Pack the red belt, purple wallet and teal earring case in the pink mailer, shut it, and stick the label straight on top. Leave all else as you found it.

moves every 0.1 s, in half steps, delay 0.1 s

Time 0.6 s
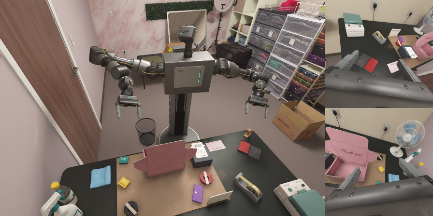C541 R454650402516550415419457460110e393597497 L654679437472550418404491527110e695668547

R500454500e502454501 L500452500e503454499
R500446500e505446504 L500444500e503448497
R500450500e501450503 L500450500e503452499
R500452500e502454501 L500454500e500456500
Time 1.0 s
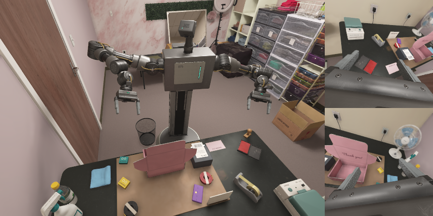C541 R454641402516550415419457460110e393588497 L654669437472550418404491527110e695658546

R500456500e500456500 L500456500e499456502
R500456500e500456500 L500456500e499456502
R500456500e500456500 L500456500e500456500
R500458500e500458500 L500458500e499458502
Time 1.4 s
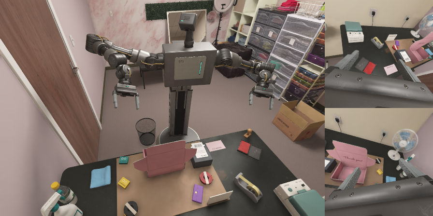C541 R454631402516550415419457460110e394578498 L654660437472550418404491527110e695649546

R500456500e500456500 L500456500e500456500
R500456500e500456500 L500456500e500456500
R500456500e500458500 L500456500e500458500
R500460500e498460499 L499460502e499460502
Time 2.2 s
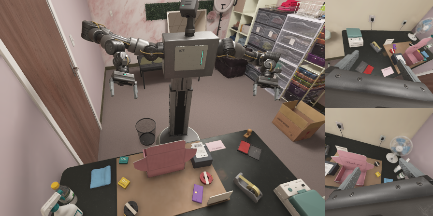C541 R454612402516550415419457460110e394558497 L654640437472550418404491527110e695628546

R500458500e500458500 L500458500e499458502
R500458500e500458500 L500458500e500458500
R500456500e500458500 L500458500e500458500
R500456500e500458500 L500458500e500458500
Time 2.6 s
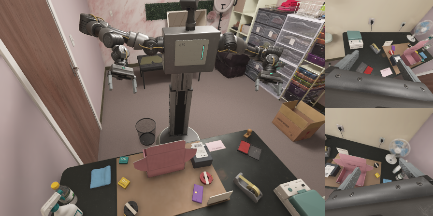C541 R454603402516550415419457460110e394549498 L654631437472550418404491527110e695619546

R500458500e500460500 L500458500e500458500
R500460500e498460499 L500458500e500460500
R500466500e497466497 L500466500e497464503
R500476500e495474496 L500476500e494472504
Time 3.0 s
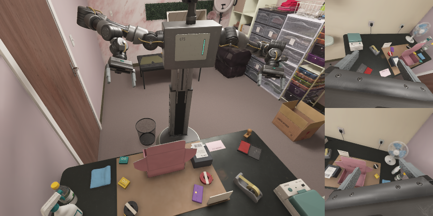C541 R454594402516550415419457460110e393541497 L654623437472550418404491527110e695611546

R500486500e497486497 L500486500e497484503
Re500494500
hold
hold
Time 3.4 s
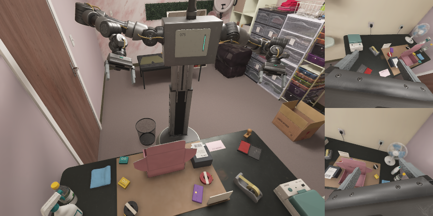C541 R454592402516550415419457460110e393539497 L654621437472550418404491527110e694609547

hold
hold
hold
B500500496
B500500487
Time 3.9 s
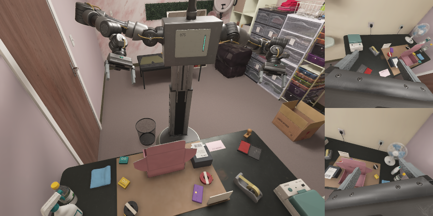C541 R454592402516550415419457460110e393539497 L654620437472550418404491527110e695609546

B500500475
R497500501e503492503 B500500465
R497500503e505488504 L496498499 B500500455
R497500503e502490505 B500500446
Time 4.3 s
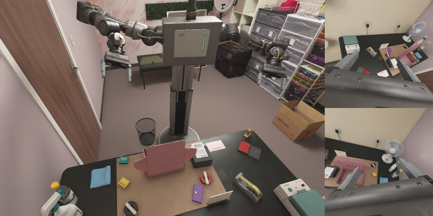C541 R443592410509550414416457467110e391537513 L646621428465550420407491535110e695609531

Re503492503 B500500438
R497500501 B500500432
B500500428
Re504490500 L497500501 B500500423
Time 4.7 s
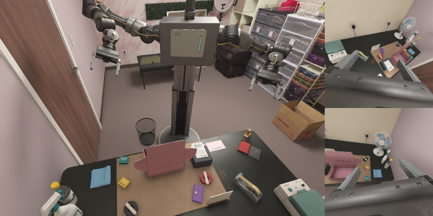C541 R424592428495550413412457481110e390537535 L627620413453550427414491549110e693609509

R499500502 L497500501 B500500421
B500500420
B500500422
B500500425
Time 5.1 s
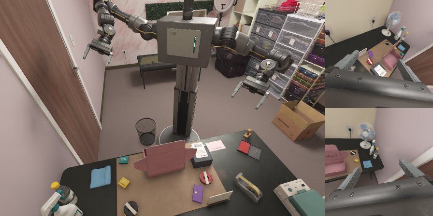C541 R401592464472550418410457505110e397536580 L592620395435550442430491570110e680609466

B500500428
B500500434
B500500441
B500500448
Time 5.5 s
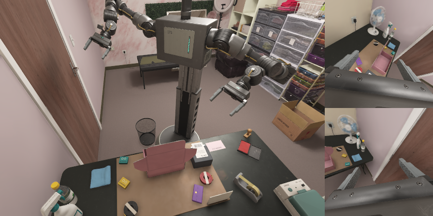C541 R389592495455550426413457523110e410536609 L562620388425550457446491584110e663609440

R501498498e496504499 L503500499 B500500458
Re494508498 B500500467
R501500498 L503500499 B500500478
R501500498e496508499 B500500489
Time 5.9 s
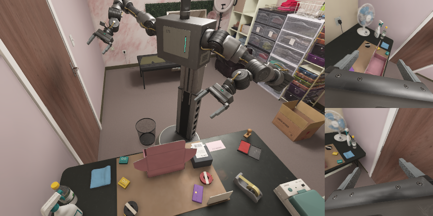C541 R386592514447550431416457534110e418537623 L544620387420550466456491590110e653609429

R501500496e492514499 L504500500 B504500497
B513500500
L499500497 B526500500
B539500500
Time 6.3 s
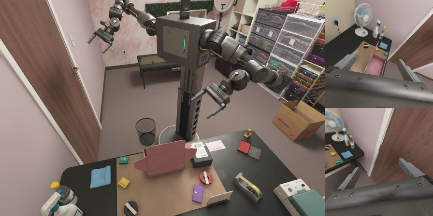C541 R384591514446549432417457535110e413539619 L542620385420549467458491590110e649609424

B550500499
B557500499
B561500499
B562500499
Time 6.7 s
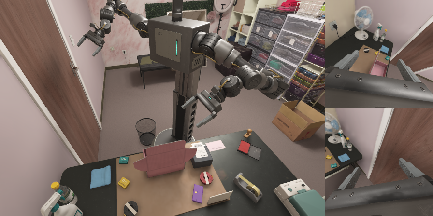C541 R370592499446550432417457535110e402539607 L527620371420550467458491590110e637609412

B561500498
B557500498
B550500499
B541500499
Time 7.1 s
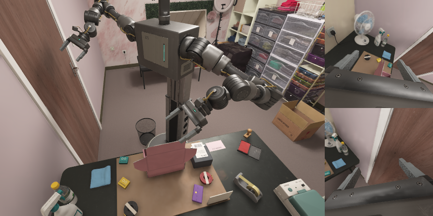C541 R350592479446550433417457535110e381539585 L506620350420550468458491590110e615609389

B529500499
B515500499
B504500503
B499500510
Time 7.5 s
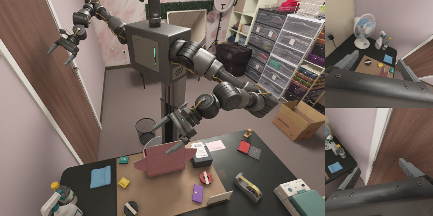C541 R341592471446550433417457535110e375539579 L498621341420550468458491590110e609609383

B499500521
Re503492497 B500500533
L499504493 B500500543
R497502490 B500500552
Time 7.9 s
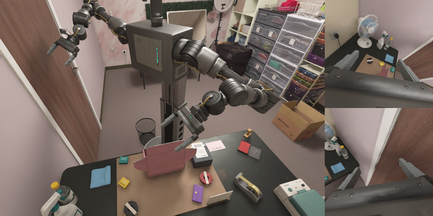C541 R345592461450549429415457529110e368538568 L510620343422550462452491587110e618609393

B500500559
B500500566
R503498503 L505498504 B500500571
B500500576
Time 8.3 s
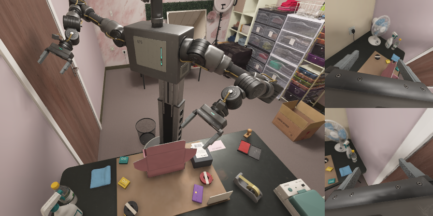C541 R353592432464550421411457513110e355537540 L537620347430550448437491577110e635609418

B500500579
B500500580
B500500579
Re496508500 B500500576
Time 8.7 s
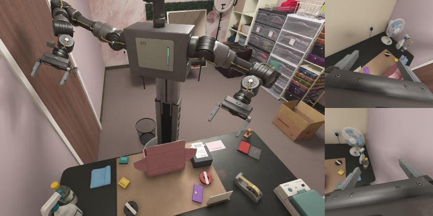C541 R367592402482550415410457494110e348537513 L566620357443550435422491562110e645609443

B500500571
B500500566
B500500561
L498500499 B500500553
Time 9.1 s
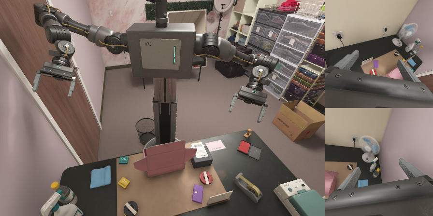C541 R392592373502550413414457473110e347538472 L596620377460550423409491542110e652609483

B500500543
L498500499 B500500532
B500500522
R497500503 B500500511
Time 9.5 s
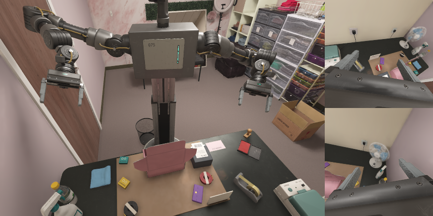C541 R407592361513550414418457463110e350538456 L608620389469550419405491530110e652609498

R495500502 L496498499
hold
hold
hold
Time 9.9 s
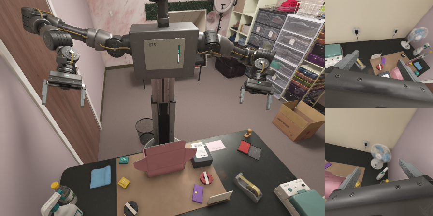C541 R408592360514550414418457462110e350539456 L609620390470550419405491529110e652609499

hold
L495508496502506501500
L487518488502516501495
L480530481504524500500
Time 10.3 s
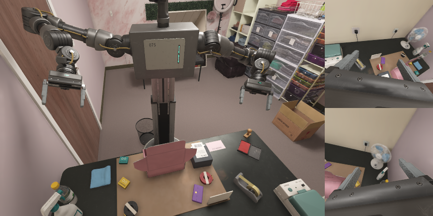C541 R408592360514550414418457462110e349539456 L609621390469550419405490530110e652609498

L477538476506530500500
L474546474508536501500
L474550472508536501500
L476550475509534499500
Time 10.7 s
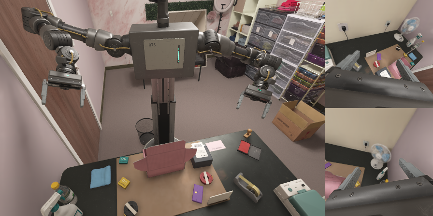C541 R408592360514550414418457462110e349539456 L603630384450554432415488552105e656603488

L477550476507532499500
L481548477507530499500
L483548478508526497500e493526432
L481546477508526497500e480558432
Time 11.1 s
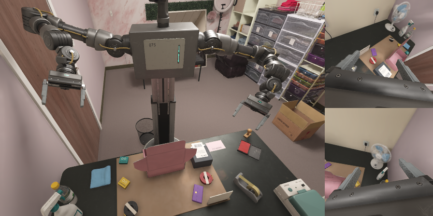C541 R408592360514550414418457462110e350539456 L599640379437558448429485569105e658600475

L476556475508530497500e473560418
L473568470509532493500e468550403
L467580465511534489500e458548390
L463584463509536489500e453538386
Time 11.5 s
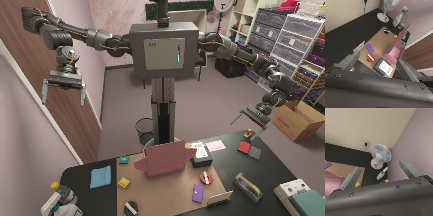C541 R408592360514550414418457462110e349539456 L595651375431562463442483580105e654609461

L460588465508534486500e454516389
L460594465506532485500e454500391
L463596468505530483500e450496400
L464600471503526482500e443500406
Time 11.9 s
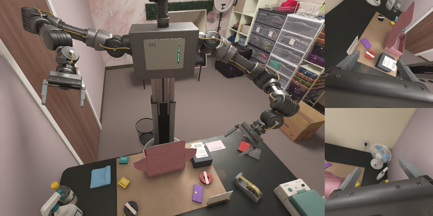C541 R408592360514550414418457462110e350539456 L586672366430570487465482592105e641613433

L465600475499524482500e439512421
L463602481497522481500
L460604486494520483500
L462602487492516482500
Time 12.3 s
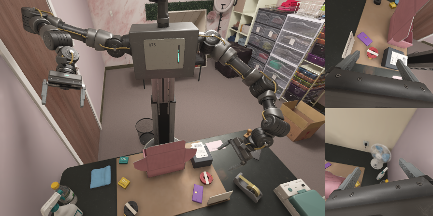C541 R408592360514550414418457462110e350539456 L578693361438578498479486597105e628617418

L461604489490516483500
L461602489489514485500e437524464
L464596492488512487500e443518466
L470586494489508489500e447518476
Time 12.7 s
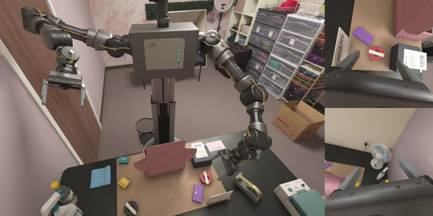C541 R408592360514550414418457462110e350539456 L570715358447585499490495599105e614623410

L477570499492504493500e454520486
L486550503495502496500e469514492
L494528504
L497510501
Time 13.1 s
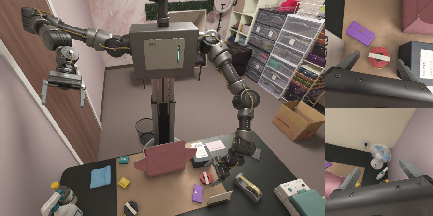C541 R408592360514550414418457462110e349539456 L566727358450587497493500600105e607626408

hold
hold
L500502500
L499512504
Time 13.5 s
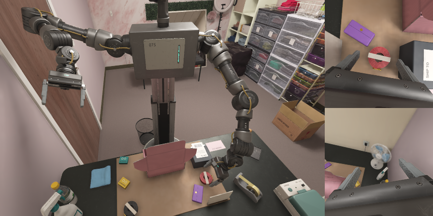C541 R408592360514550414418457462110e349539456 L566729358450587496493500600105e606626408

L498526506e483508495
L498536506e471512492
L499538502e464516494
L499532502e467518497
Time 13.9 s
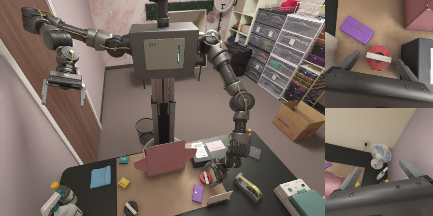C541 R408592360514550414418457462110e349539456 L565735359450587497493500600105e600629407

L499520502e477512499
L499510502e487506499
L500504500e496502500
hold
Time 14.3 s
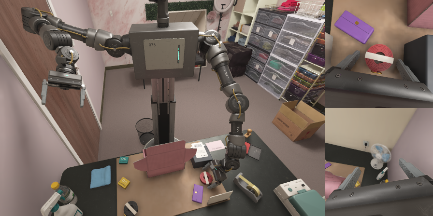C541 R408592360514550414418457462110e349539456 L565738359450587496493500600105e597630407

L500500500500500500470
R500500500
hold
hold
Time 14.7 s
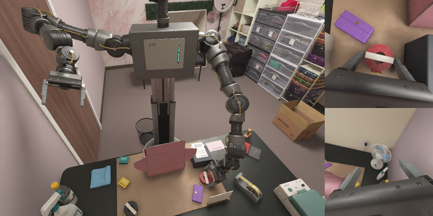C541 R408592360514550414418457462110e349539456 L565738359450587496493500600082e597630407

hold
L500498500500500500497
hold
L502500501500500500490
L502500501500500500490
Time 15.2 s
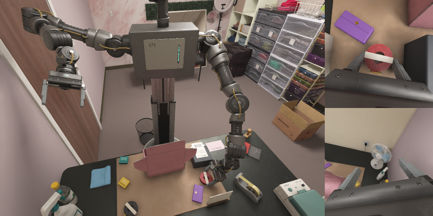C541 R408592360514550414418457462110e349539456 L565738359450587496493500600075e597630407

hold
hold
hold
hold
L500500500500500500505
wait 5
L503480499
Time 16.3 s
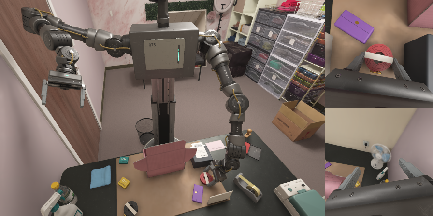C541 R408592360514550414418457462110e349539456 L565738359450587496493500600074e597630407

L508458497
L514434497500496500500
L516420504500490500500
L517416518500482500500
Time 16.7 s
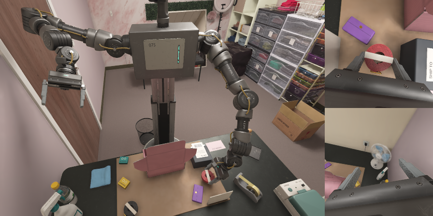C541 R408592360514550414418457462110e349539456 L567729359451587495491500600074e606625407

L514424534501476503500
L506438550501470503500
L494452562499464502500
L482468571499462502500
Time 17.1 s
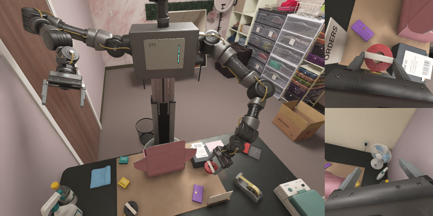C541 R408592360514550414418457462110e349539456 L569714366453587486472500596074e627617417

L475478574499462502500
L467486577499462502500
L463488576500462500500
L459492570502462501500
